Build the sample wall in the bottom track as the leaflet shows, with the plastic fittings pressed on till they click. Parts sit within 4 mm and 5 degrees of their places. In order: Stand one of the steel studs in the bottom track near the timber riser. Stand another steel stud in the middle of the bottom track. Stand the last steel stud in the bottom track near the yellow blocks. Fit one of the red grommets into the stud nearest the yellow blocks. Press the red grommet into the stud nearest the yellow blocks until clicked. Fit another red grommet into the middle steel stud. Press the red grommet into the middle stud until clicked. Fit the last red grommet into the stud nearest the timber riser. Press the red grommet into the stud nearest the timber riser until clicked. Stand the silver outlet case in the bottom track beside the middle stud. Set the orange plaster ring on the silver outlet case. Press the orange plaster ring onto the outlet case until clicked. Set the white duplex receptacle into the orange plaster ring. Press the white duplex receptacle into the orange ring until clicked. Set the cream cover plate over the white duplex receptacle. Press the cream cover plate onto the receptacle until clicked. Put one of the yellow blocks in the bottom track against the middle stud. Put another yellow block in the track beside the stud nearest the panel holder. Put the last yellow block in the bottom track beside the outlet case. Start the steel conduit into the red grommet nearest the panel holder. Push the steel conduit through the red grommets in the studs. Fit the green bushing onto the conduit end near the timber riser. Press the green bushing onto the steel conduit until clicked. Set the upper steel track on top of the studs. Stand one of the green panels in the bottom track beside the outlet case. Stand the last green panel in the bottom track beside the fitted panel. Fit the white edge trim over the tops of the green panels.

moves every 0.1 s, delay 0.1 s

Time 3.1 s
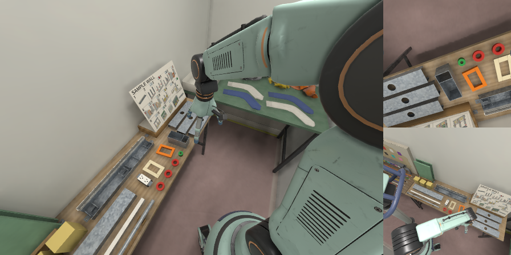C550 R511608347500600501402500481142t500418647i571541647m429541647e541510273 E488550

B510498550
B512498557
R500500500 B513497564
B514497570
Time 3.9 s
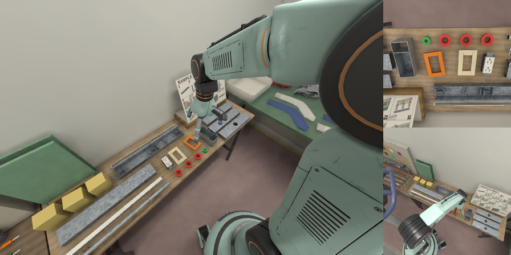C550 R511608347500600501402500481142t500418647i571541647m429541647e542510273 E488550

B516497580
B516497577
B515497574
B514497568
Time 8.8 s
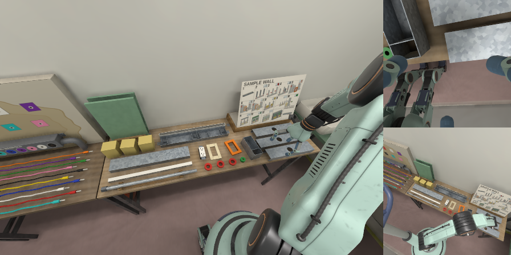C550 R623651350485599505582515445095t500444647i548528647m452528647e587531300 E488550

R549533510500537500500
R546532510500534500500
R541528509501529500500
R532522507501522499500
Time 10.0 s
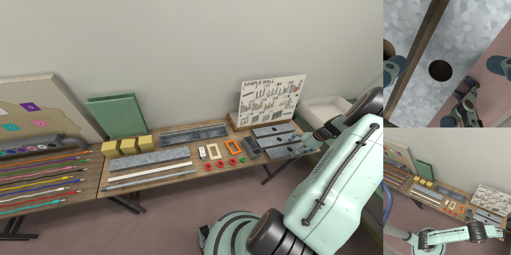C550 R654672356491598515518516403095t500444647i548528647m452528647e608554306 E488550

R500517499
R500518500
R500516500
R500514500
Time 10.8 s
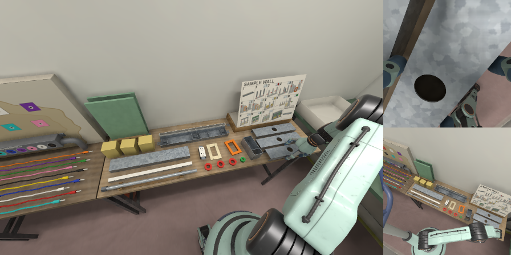C550 R654684355491598515518516403092t500444647i546527647m454526647e611561308 E488550

Rt500501500i499500500m501500500
Rt500512499i490493498m509495498
Rt500526496i474484492m525486492
Rt500537491i461476483m538477483
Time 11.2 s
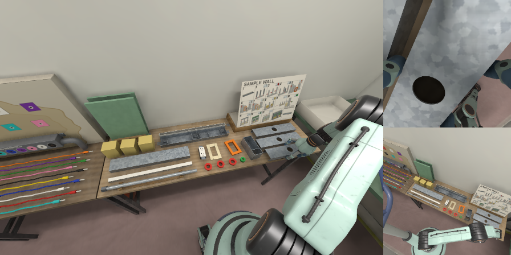C550 R654684355491598515517516403079t500447647i538524646m462524646e611561308 E488550

Ri467478485m532478485
Rt500541488i472476484m527476484
Rt500541489i482478489m518478489
Rt500537491i490480493m511480493
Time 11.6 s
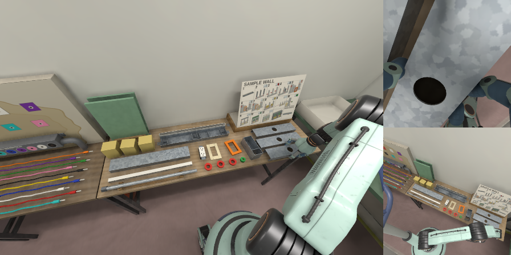C550 R654684356491599515517516403051t500448646i512521640m488521640e611561308 E488550

Rt500531494i499484498m502484498
hold
Rt500540489i491478491m509479491
Rt500541489i489477490m511478490
Rt500541488i489477489m511477489
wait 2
R500488498
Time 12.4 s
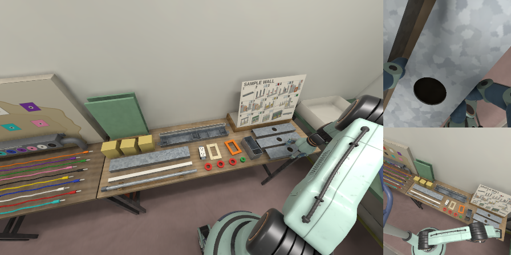C550 R654684356491599515517516403050t500448646i510521640m489521640e611561308 E488550

R500474497
R501462498501499500500
R499456497
R490456497501500500500
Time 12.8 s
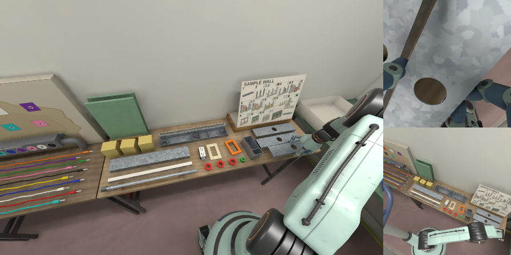C550 R654673354491598515518516403050t500448646i510522640m489522640e608555306 E488550

R478459497503500499500
R461466498506500496500
R447471500508500492500
R439473503510499489500i490476489m511476489
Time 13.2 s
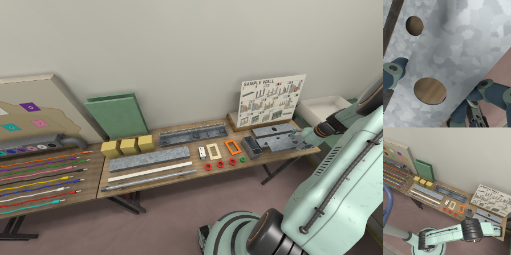C550 R639655354498597523519523405050t500448646i510522640m489522640e592534299 E488550

R437474507511497486500
R439477512511496483500
R440479517511495482500
R442482521510493480500
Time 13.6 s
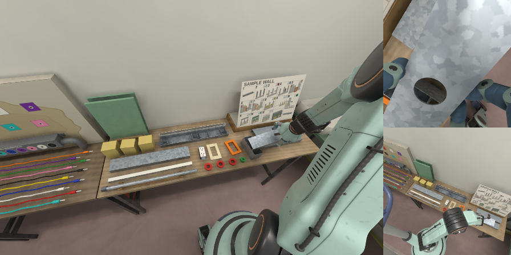C550 R615646359517591537529531410050t500448646i510522640m489522640e575522294 E488550

R443484525509492477500
R443486531509493475500
R445489535508494474500i490475489m510475489
R447490539507496472500
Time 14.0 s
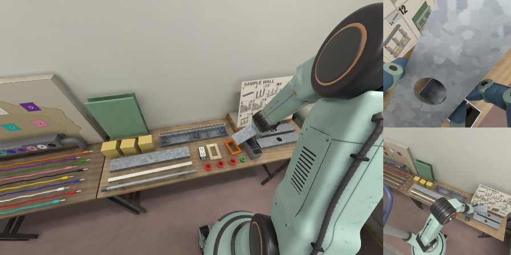C550 R591639372543575551549528417050t500448646i510522640m489522640e557518294 E488550

R449491541507500470500
R451492540508506467500
R453493535508511466500
R457496525507516469500
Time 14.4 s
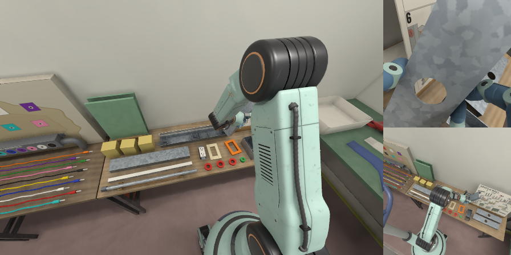C550 R570635389573542553554511417050t500448646i510522640m489521640e537530310 E488550

R462500515507519474500
R471503507506516482500
R481503502504511489500
R491501500502506494500i491474490m510475489
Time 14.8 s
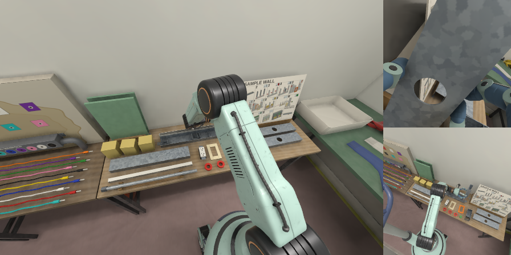C550 R555635394594509532532502405050t500448646i510521640m489521640e517559326 E488550

hold
hold
hold
hold
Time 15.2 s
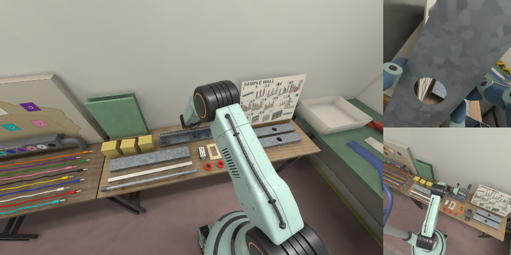C550 R555636394595507531531502405050t500448646i510521641m489521640e516561327 E488550

hold
R501503501
R501506502500500500500
R501510501
R500512500
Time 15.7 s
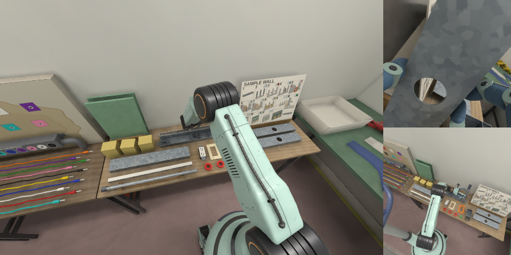C550 R555638394595507531531501405050t500448646i510521641m489521640e516563328 E488550

R500514500
R500514500
R500514500
R500515500
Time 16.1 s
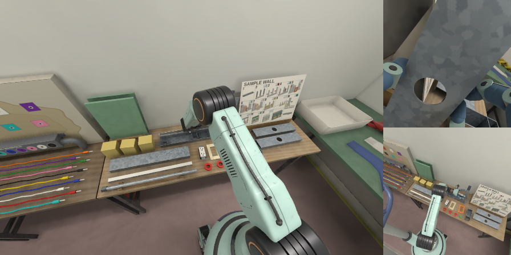C550 R555644394595507531531501405050t500448646i510521641m489521640e516567330 E488550

R499514500i492474489m510474489
R498512499
R499507499
R500505500
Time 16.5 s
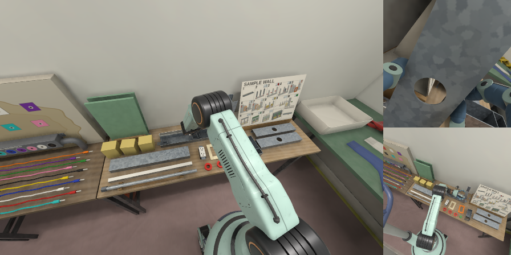C550 R555650394595507531531501405050t500448646i510521640m489521640e515572331 E488550

R500502500
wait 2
R500501500t500532494i492481492m509481492
Rt500511499i497494498m503494498
Rt500499500i501500500m499500500
Rt500497500i503501500m497501500
Rt500495500i504502501m495502501
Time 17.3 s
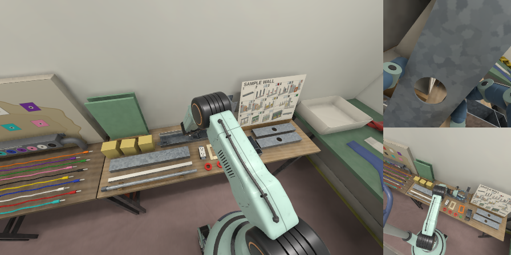C550 R555651394595507531531502405053t500446646i511522641m489522640e515573332 E488550

Rt500484500i531514504m468512505
Rt500481499i542513504m457513504
Rt500491500i532508503m468508503
Rt500503500i517499501m484500501
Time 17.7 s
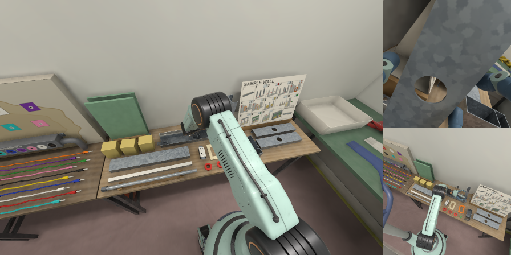C550 R555651394595507531531502405103t500429646i542533646m457532646e515573332 E488550

Rt500510501
R499500499t500510500
R494499497500497500500t500506500i501498500
R488499495500494500500i500499500m500499500
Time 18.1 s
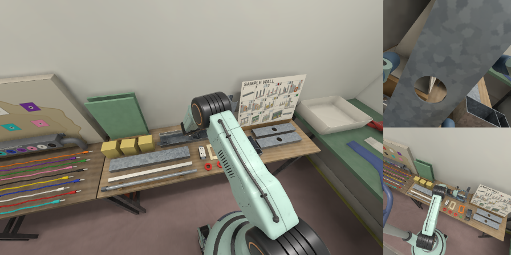C550 R554651394595507532531502405105t500439647i552531647m448531647e514573331 E488550

R482498492500492500500
R479498490500490500500
R483498492500491500500
R488499494500494500500
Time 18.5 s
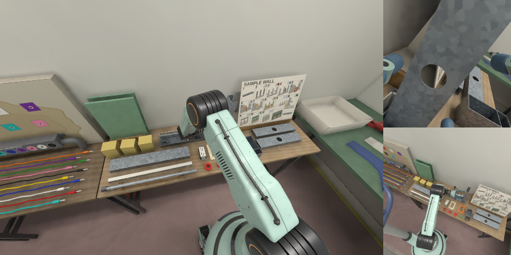C550 R547650392591507542542502409104t500440647i552530646m448530647e511569328 E488550

R494500497
hold
hold
hold
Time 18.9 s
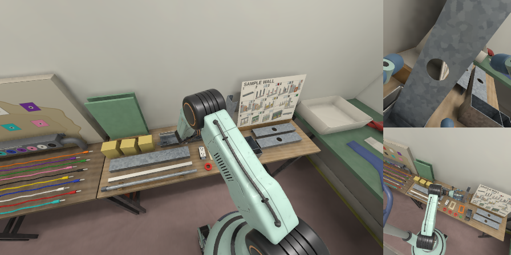C550 R544650390588507547547502412104t500440647i552530646m448530647e509568327 E488550

R502499488
R504499474
R507498459
R510498449499500501500t500504500i497498500m503498500
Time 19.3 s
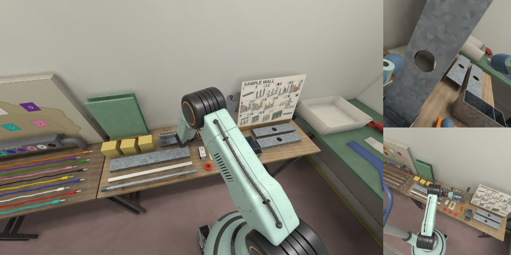C550 R545650383588507547547502412104t500440647i552530646m448530647e508566325 E488550

R518496449498499505500t500508500i489494500m510494500
R528495456497498512500t500503500i497498500m503498500
R539495473496498522500t500511500i485491499m515491499
R546495488495499531500t500499500i503502500m497502500
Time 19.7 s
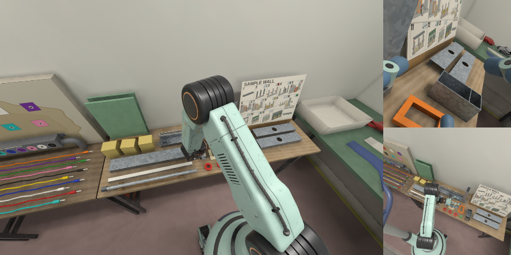C550 R554649363585520550550505413091t500445647i546527647m454527647e509554320 E488550

R548496496496501535500i504502500
R546497499497503535500
R547497504499504535500
R550496508500504536500t500499500
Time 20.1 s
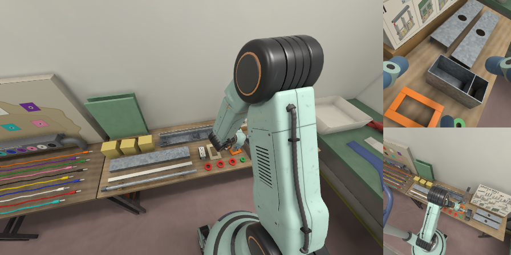C550 R574648362565560547541525412094t500445647i547527647m452528647e534530309 E488550

R553499513500504533500
R556502517498503531500
R558509518495501528500
R560516516492499525500
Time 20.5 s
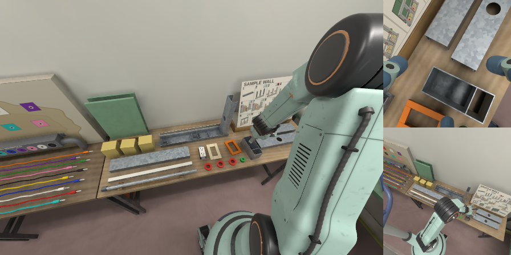C550 R600649369528586543519539410095t500444647i548528646m452528647e564522299 E488550

R558522513490497521500
R556525512489495518500
R554527509489495514500
R554528508489495511500
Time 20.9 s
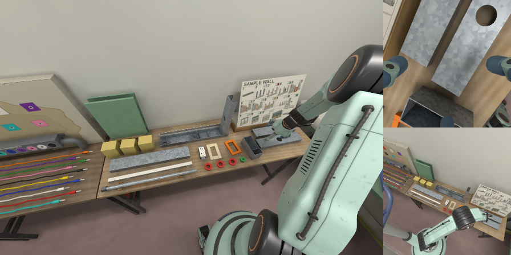C550 R622659372503595531515530406095t500444647i548528646m452528647e581532306 E488550

R549526507490496507500
R543523506492496504500
R533517505495497502500
R521511504497499501500
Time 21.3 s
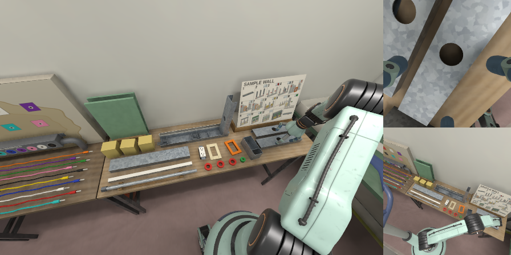C550 R643670374490598516518517403095t500444647i548528646m452528647e601557314 E488550

R509504502
R502501501
hold
hold
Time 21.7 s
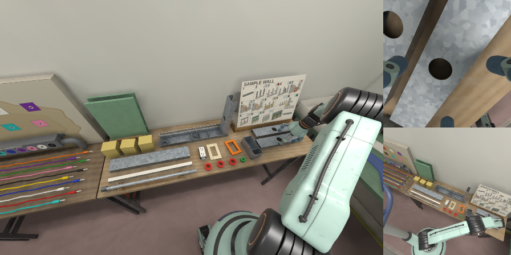C550 R646672374490598515518516403095t500444647i548528646m452528647e603559314 E488550

R500507501
R500515501
R500519501
R500518500
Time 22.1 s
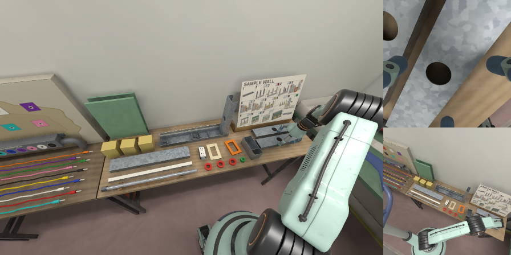C550 R646676375490598515518516403095t500444647i548528646m452528647e603561315 E488550

R500516500
R500514500
R500511500
R500507500t500506500i495497500m505497500
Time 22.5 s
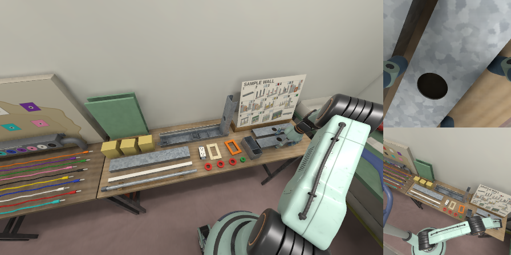C550 R646683375490598515518516403095t500444647i548528646m452528647e605567317 E488550

R500504500t500512500i489494500m510494500
R500502500t500502500m510494500
Ri498499500m502499500
Rt500512499i485490498m514490498
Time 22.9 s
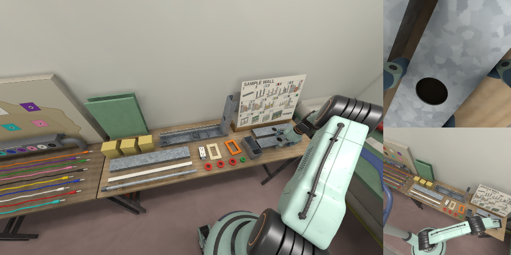C550 R646684375491598515518516403084t500446647i542525647m459525647e605567317 E488550

Rt500527495i470482491m529482491
Rt500537491i461476483m539476483
hold
Rt500542488i475476485m525476485
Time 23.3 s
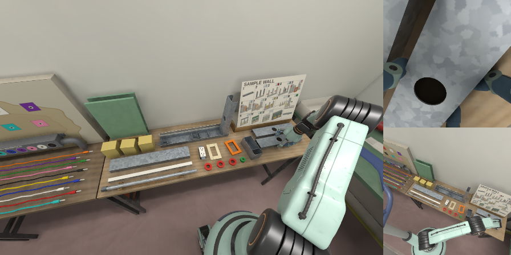C550 R646684375491598515518516403055t500448646i516522641m484522641e605567317 E488550

Rt500540489i484478490m516478490
Rt500536491i492481494m508482494
Rt500530494i500485499m500485499
Rt500531494i500484498m500485498
Rt500540489i490479492m510479492
Rt500541488i488477489m512478489
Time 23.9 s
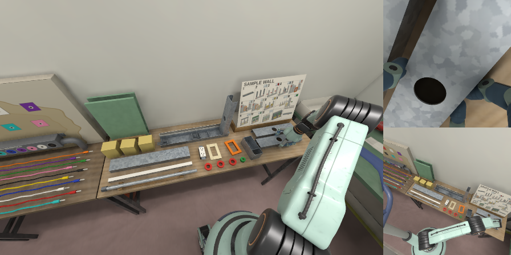C550 R646684375491598515518516403051t500448646i511522641m488522641e605567317 E488550

Rt500542488
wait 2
R500489499
R501475498
R501462498
R499455496
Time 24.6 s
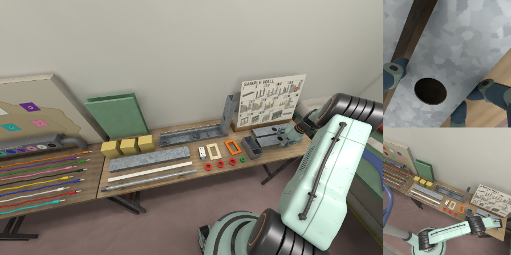C550 R646679374490598515518516403051t500449646i511522641m489522641e604564316 E488550

R492456492501500500500
R482459489503500500500
R467463483506501498500t500541488i489476489m511476489
R454465478508502496500
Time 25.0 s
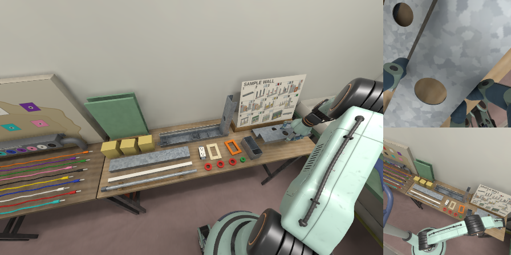C550 R642661371491598517518518403051t500449646i511522641m489522641e598549310 E488550

R448465476510502493500
R446465477512501489500
R445465479512500486500
R443465482512499483500
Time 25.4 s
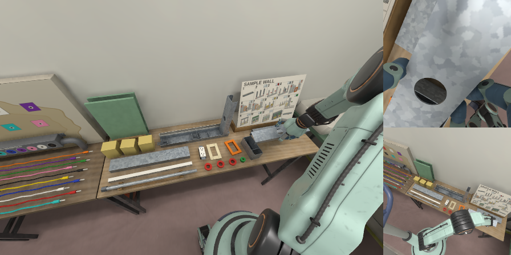C550 R618644362506594534520533408051t500449646i511522640m489522641e573520292 E488550

R443467487512497481500
R442469492511494479500
R442473501510491479500
R443476511509490481500
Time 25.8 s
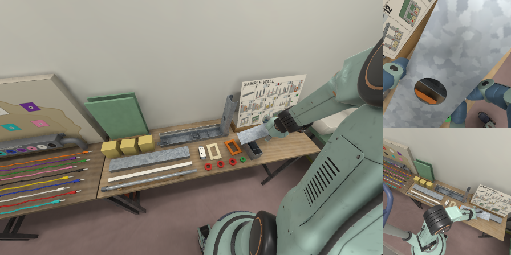C550 R597632358527583549533540414051t500449646i511522640m489522641e557511279 E488550

R443480518508490483500
R440484520506489483500i489475489
R438491514504490482500
R437497509503491480500
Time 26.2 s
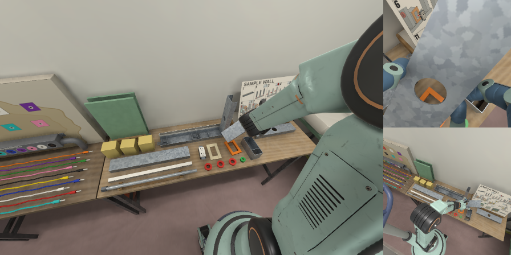C550 R571623365540567562556536425051t500449646i511522640m489522641e547510275 E488550

R437498514503494478500
R438498523504498476500
R437500529506504474500
R439503529507511474500
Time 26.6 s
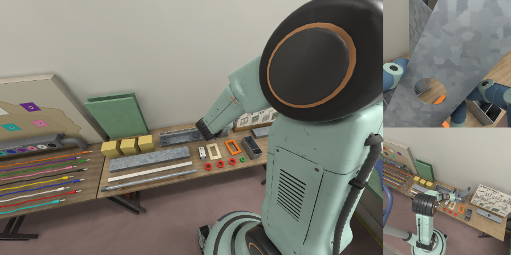C550 R544621372555548568571517431051t500449646i510522640m489522641e531517289 E488550

R441510525507517476500
R441517520508522479500
R449523514507522485500i490474489m511475489
R457528509506521491500
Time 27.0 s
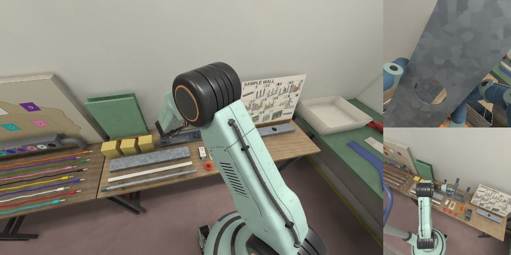C550 R516626383585515550551500414051t500449646i510522640m489522641e498554312 E488550

R470524506505515496500
R482517503504509499500
R492508502502504500500
R498502501501501500500
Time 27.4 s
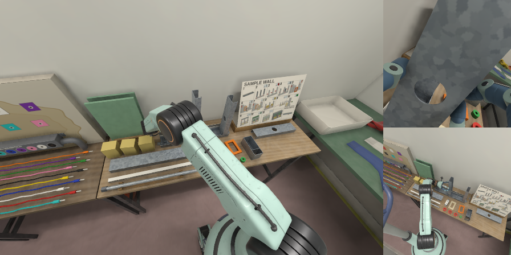C550 R505636384595508531531501405051t500449646i510522640m489522641e491574317 E488550

hold
hold
hold
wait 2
R500498501
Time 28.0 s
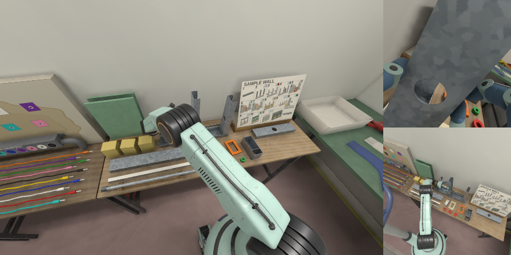C550 R505636384595508531531502405051t500449646i510522640m489522641e491574317 E488550

hold
hold
hold
R501501500499499500500
R501504500499499501500i491473489
